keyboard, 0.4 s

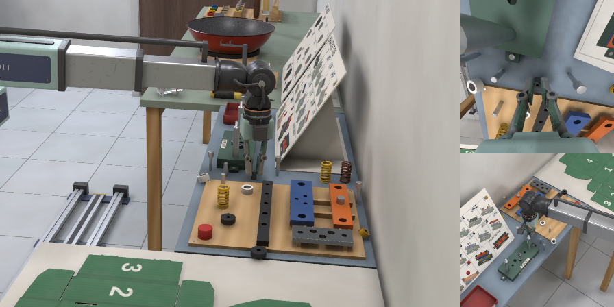R 84 659 1454, 0 100 0, 98 0 17, 13. Camera 1487, 2 39 92, 100 -4 0

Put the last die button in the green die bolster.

> r6 x13
